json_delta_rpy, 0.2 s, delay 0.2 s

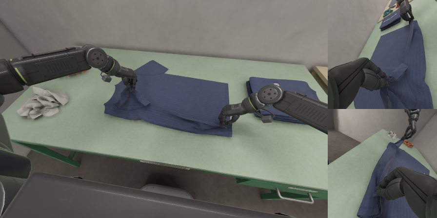R 442 -215 870, -22 0 -98, 19 98 -4, 0, tips 13 34 105, 19 42 106, 3 43 105, -11 38 102, -24 40 92. L 527 222 947, -7 0 -100, -63 77 4, 0, tips 13 -34 105, 19 -45 106, 1 -43 105, -11 -38 102, -23 -39 92. Base. Head 9 54. Camera 126 11 1379, 57 9 -81, 15 -99 0

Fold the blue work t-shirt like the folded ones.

{"right": {"position": {"x": 8.1, "y": -0.7, "z": -4.6}, "rotation": {"roll": -0.4, "pitch": 2.1, "yaw": -0.1}}, "left": {"position": {"x": 19.0, "y": -1.5, "z": -14.9}, "rotation": {"roll": 0.2, "pitch": 0.8, "yaw": 1.3}}}
